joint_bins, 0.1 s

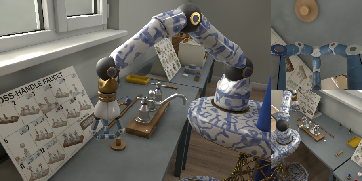R joints -41 48 7 76 -7 55 -72, 458 404 89, 1 1 -100, -53 85 0, 17, tips 0 -17 132, 14 8 132, -15 8 132. Torso joints 477. Base. Camera 127 1008 556, 33 -86 -38, -93 -37 5

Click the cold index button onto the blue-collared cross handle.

131 117 124 141 132 126 140 4 128 128 128 128 128 128 129 127 127 128 128 128 128
